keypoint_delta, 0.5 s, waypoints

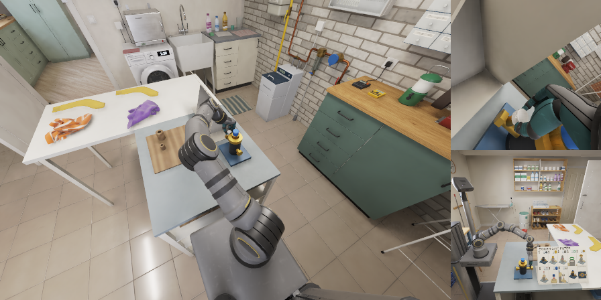R 23 583 621, 1 100 -3, 93 0 38, 11, tips 9 22 104, 13 54 105, 5 37 53. Base. Head -26 50. Camera 694, 0 77 64, 100 0 0

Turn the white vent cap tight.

R499500500496500501507500500t500498500i500502500m500500500 B500500500 E500500
